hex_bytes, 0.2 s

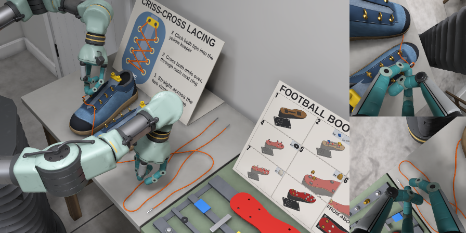R -83 918 703, -26 95 -18, 41 28 87, 16, tips 0 24 115, 10 6 146, -11 6 146. L -273 883 1027, -18 86 -47, -58 -48 -65, 9, tips 0 -28 102, 4 -1 145, -5 -1 145. Base. Camera 1000, 0 70 72, 100 0 0

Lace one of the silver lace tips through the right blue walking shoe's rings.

71881B85F8C67EEA54E43800800800800800800800800800800800800800800800DC8800800800800800800800800800800800800
